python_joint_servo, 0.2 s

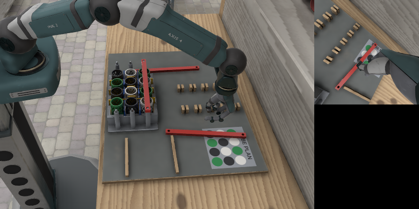R joints 29 60 55 65 -11, 602 -287 130, -58 18 -80, 76 -24 -60, 0, tips 47 57 114, 21 42 64, 5 49 120. Torso joints 719. Base. Camera 262 -868 843, 20 67 -71, 96 -26 2
arm.servo_j([0.499, 1.045, 0.959, 1.140, -0.198])
arm.gripper.move(0.000)
arm.move_thumb(0.047, 0.057, 0.114)
arm.move_index(0.021, 0.042, 0.064)
arm.move_middle(0.005, 0.049, 0.120)
torso.move(0.719)
base.move(0.000, 0.000, 0.000)

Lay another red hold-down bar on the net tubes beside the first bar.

arm.servo_j([0.500, 1.105, 0.966, 1.063, -0.191])
arm.move_index(0.021, 0.041, 0.064)
